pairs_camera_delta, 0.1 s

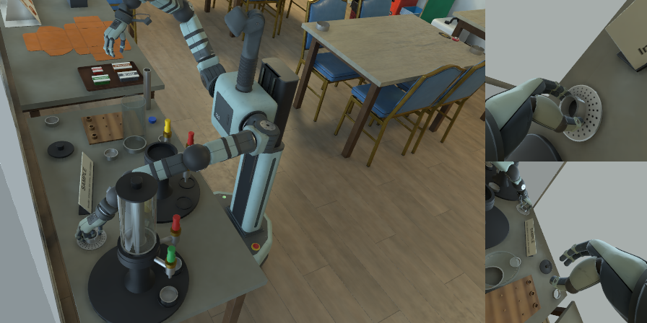R -479 -417 1496, -16 73 66, -56 49 -67, 31, tips 13 17 104, 20 61 106, 5 61 105, -8 34 55. L -527 256 1369, -16 72 67, 87 -23 44, 41, tips 13 -12 105, 20 -66 105, 5 -66 106, -8 -34 55. Base. Camera 1939, 16 -73 -66

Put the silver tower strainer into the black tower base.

R: position x=+0 y=+0 z=+0 grip=+1 thumb thumb_x=+0 thumb_y=+0 thumb_z=+0 index index_x=+0 index_y=+0 index_z=+0 middle middle_x=+0 middle_y=+0 middle_z=+0 ring ring_x=+0 ring_y=+0 ring_z=+0 | L: position x=+1 y=-7 z=-6 grip=-16 thumb thumb_x=+1 thumb_y=-13 thumb_z=-2 index index_x=+0 index_y=+3 index_z=+0 middle middle_x=+0 middle_y=+5 middle_z=-2 ring ring_x=+0 ring_y=+0 ring_z=-3 | base forward=+0 left=+0 turn_left=+0.0
